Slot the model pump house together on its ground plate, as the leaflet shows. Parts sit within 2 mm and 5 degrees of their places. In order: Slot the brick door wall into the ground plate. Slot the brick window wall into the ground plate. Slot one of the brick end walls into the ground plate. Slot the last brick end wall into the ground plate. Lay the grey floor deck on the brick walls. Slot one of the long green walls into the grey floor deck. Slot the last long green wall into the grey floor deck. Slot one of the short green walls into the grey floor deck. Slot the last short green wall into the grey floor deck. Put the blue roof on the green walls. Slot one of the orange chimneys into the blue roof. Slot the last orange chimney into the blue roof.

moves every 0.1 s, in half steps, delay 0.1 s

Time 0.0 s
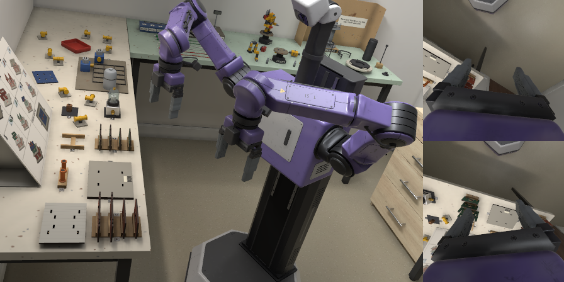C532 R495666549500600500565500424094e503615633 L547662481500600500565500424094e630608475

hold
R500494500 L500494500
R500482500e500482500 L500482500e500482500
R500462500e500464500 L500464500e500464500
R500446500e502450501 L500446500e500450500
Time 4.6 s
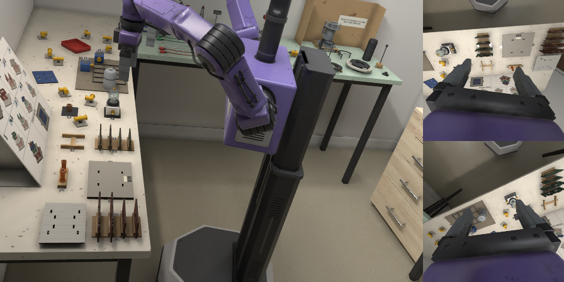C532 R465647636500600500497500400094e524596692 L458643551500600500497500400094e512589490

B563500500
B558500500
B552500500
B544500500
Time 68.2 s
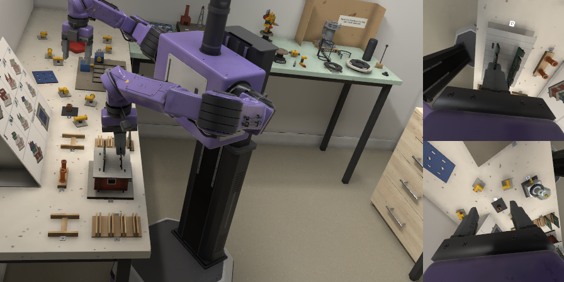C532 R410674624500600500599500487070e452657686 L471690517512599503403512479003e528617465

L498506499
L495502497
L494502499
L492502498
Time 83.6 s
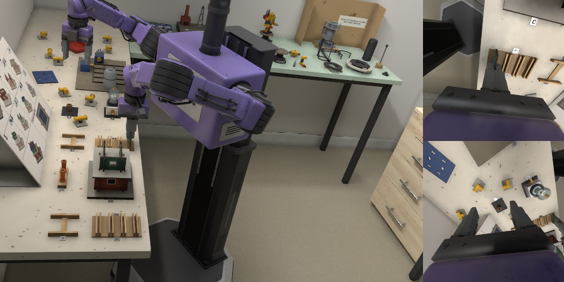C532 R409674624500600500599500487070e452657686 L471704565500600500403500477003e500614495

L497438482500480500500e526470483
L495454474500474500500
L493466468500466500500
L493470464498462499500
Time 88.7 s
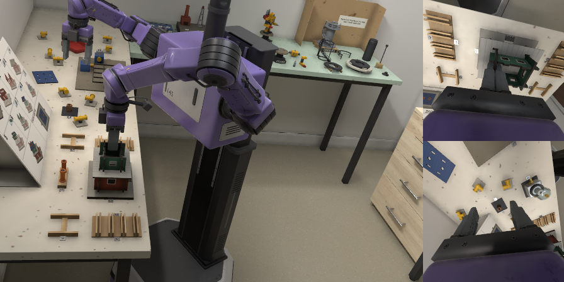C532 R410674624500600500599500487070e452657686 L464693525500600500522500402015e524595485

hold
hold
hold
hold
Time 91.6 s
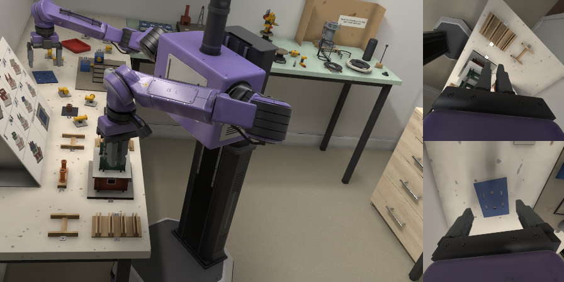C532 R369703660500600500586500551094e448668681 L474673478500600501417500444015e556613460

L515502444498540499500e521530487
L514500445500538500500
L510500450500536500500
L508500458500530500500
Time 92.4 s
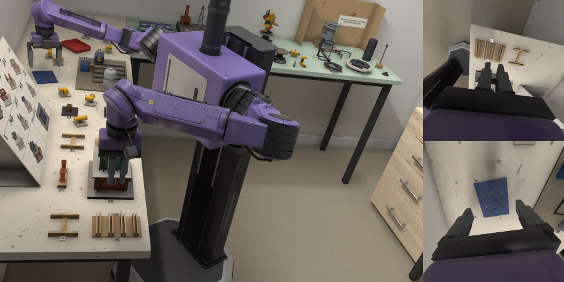C532 R369703660500600500586500551094e448668681 L477673464500600501402500478015e561620457

L501500498
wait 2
R500514500
R500530500 L500500500
R500544500500502500500
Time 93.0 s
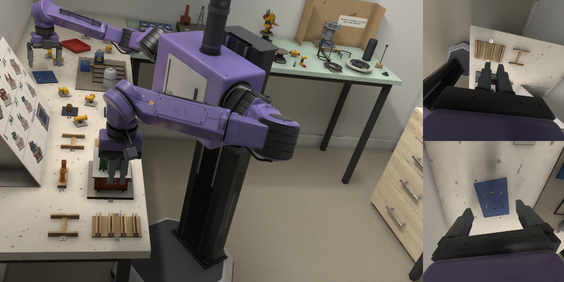C532 R369704660500600500586500551094e449669681 L477673463500600501402500478015e561620457

R499548502
R500542500e507524492
R500532500
R500522500
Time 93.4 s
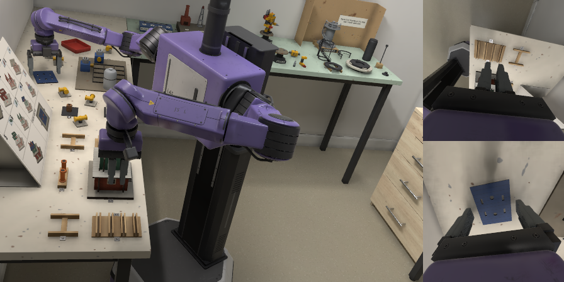C532 R369713661500600500586500550094e450673680 L477673464500600501402500478015e561620457

R500518500
R500510500
hold
hold
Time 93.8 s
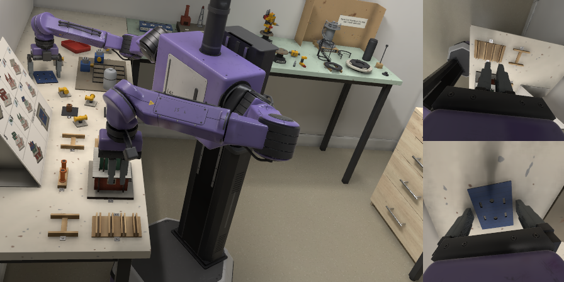C532 R369716661500600500586500550094e450674679 L477673464500600501402500478015e561620457

hold
R500500500500500500460
R500500500500500500460
R500500500500500500460
R500500500500500500490
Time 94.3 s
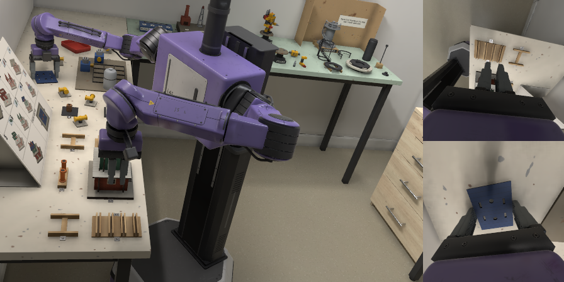C532 R369716661500600500586500550079e450674679 L477673463500600501402500478015e561620457

R500492500500500500490
R500478500500500500490
R500450500
R500420500
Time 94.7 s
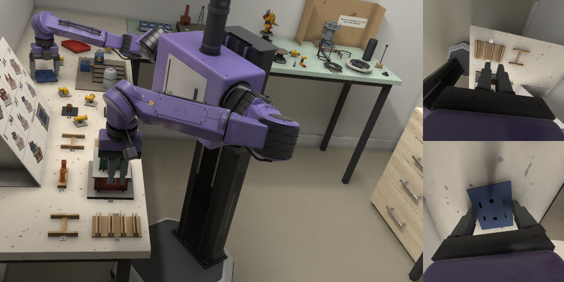C532 R369712661500600500586500550079e449672680 L477673464500600501402500478015e561620457

R504404498e487458511
R507402492e486460508
R517416482500502500500
R531432467
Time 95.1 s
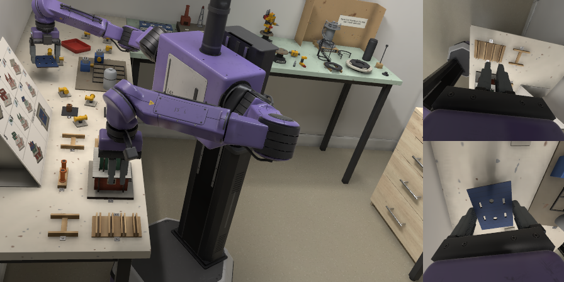C532 R370696660500600500586500550079e448666681 L477673463500600501402500478015e561620457

R548448449501504498500
R564460433501504498500
R577470420499506497500
R583472414498506499500
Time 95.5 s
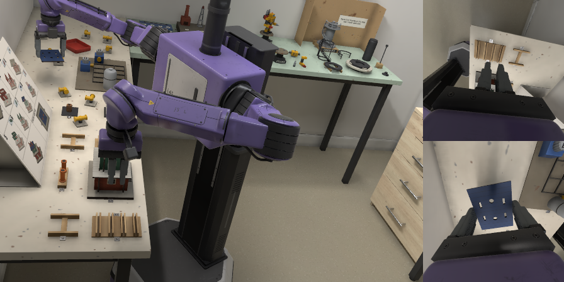C532 R381686648499600501588500548079e451660685 L477673464500600501402500478015e561620457

R583472410498506499500
R583474410499506497500
R581476406499506497500e492476502
R577476401499506497500
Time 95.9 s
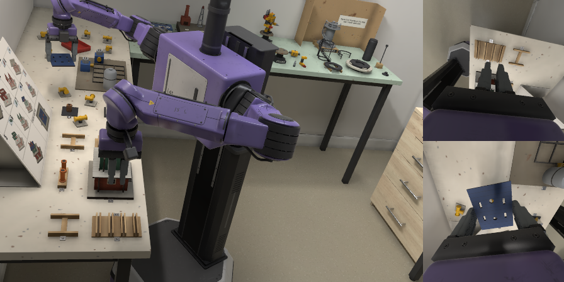C532 R396681631499600501590500544079e452655686 L477673464500600501402500478015e561620457

R570478397498506499500
R564482394498506499500
R558488390498508499500
R548492382498508499500
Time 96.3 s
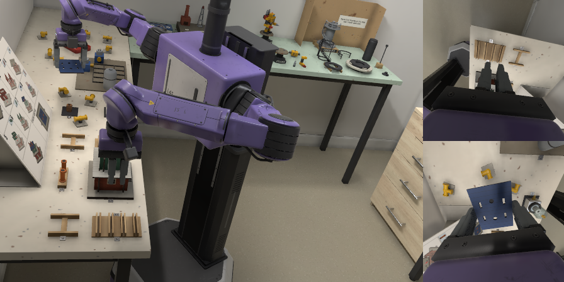C532 R408678612499600501591500540079e444649683 L477673464500600500402500478015e561620457

R541494378498506499500
R539496379498506499500
R544498382498506499500
R550498383498508499500
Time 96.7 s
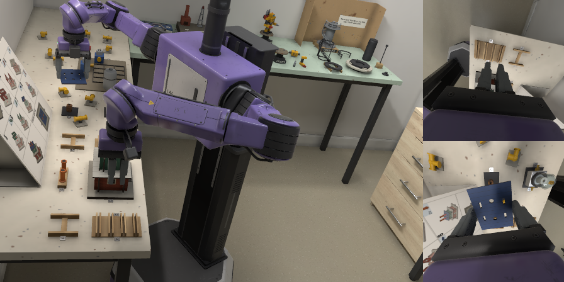C532 R415677593500600501593500537079e431643674 L477673463500600500402500478015e561620457

R558496386
R560494389497506501500
R565494392497506501500
R569492394498508499500
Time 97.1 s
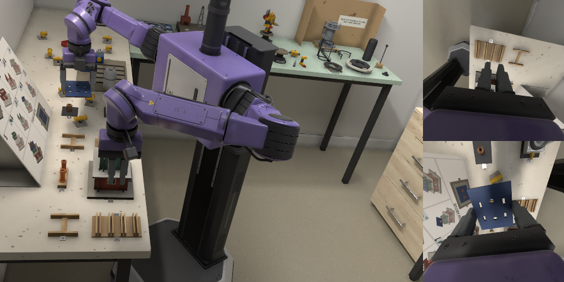C532 R427676570499600501594500533079e414633651 L477673463500600500402500478015e561620457

R573492395498508499500e463460377
R573492395498506499500
R573494395497506501500
R572494396497506501500e498464373
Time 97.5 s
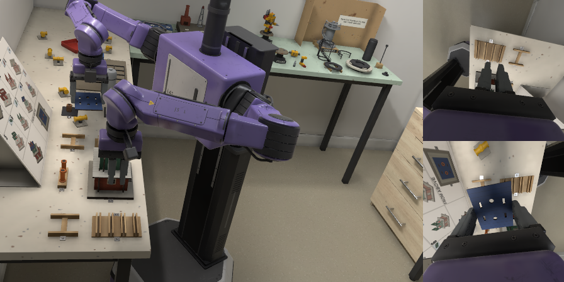C532 R440675551500600501596500529079e409625628 L477673463500600500402500478015e561620457

R574494397497508501500e508472372
R574492397497508498500e518478374
R570494400e529474383
R567494405498506499500e536478391
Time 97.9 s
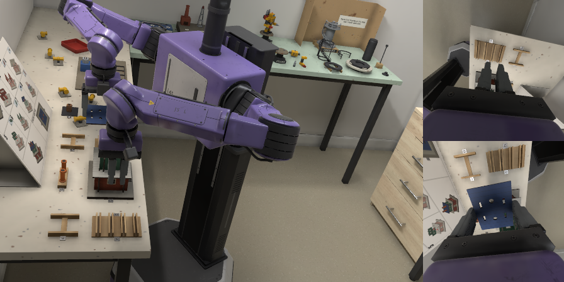C532 R454673532500600501597500525079e412619604 L477673463500600500402500478015e561620457

R559500414497506501500e536490403
R552512426
R540530444497504501500
R524550463
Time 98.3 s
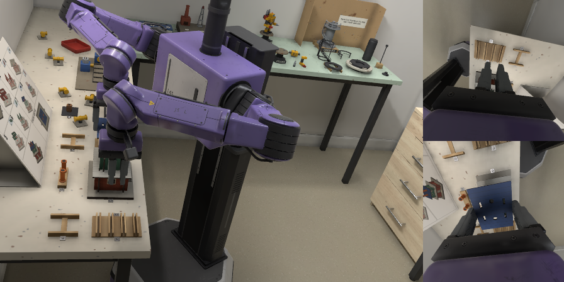C532 R464675519500600501597500522079e418618588 L477673463500600501402500478015e561620457

R509554480498502499500
R502544492
R499526497e495520497
R500512500
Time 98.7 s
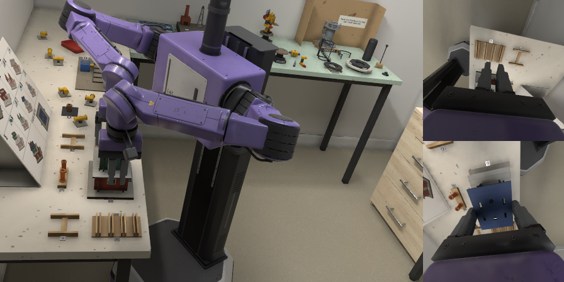C532 R465683516500600500598500521079e418622585 L477673463500600501402500478015e561620457

R500504500
hold
hold
R500506500
R500512500
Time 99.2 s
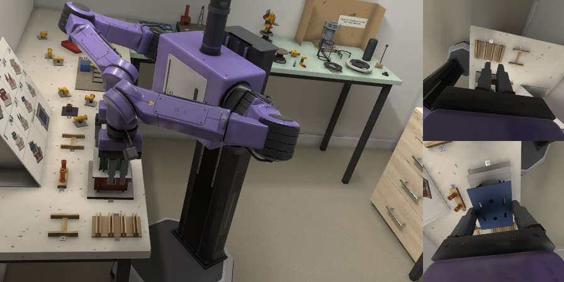C532 R465684516500600500598500521079e418623585 L477673463500600501402500478015e561620457

R500514500
R502510501
R502506501
hold
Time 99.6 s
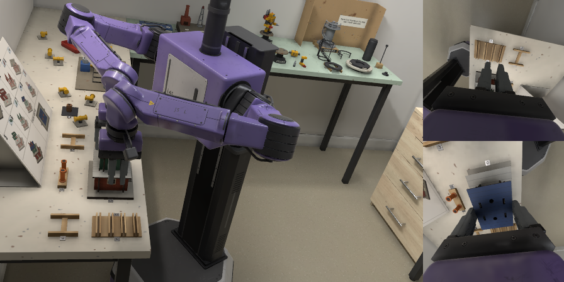C532 R466686516500600500598500521079e418624585 L477673463500600501402500478015e561620457

hold
hold
R500500500500498500510
R500500500500498500505
hold
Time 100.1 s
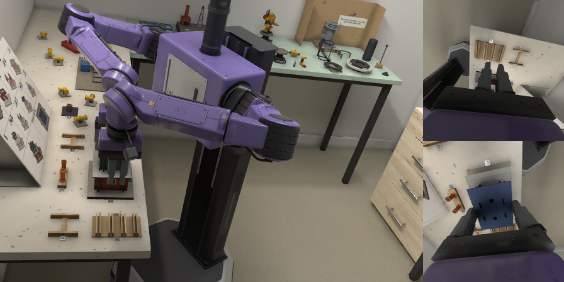C532 R466687516500600500598500522083e418624585 L477673463500600501402500478015e561620457

hold
R497500501
R496504500
R494506499
R494506499
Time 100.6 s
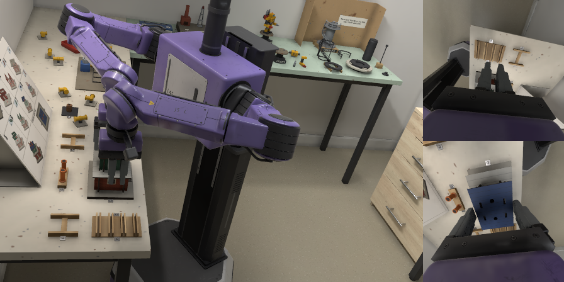C532 R465687516500600500597500522084e418624585 L477673463500600501402500478015e561620457

R494504499
R491504499
R496504500
R502502501
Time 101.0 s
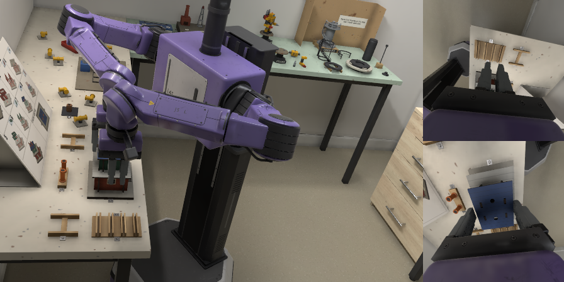C532 R464688516500600500597500522084e417625585 L477673463500600501402500478015e561620457

R511502502
R514500504
R512498503
R502496501
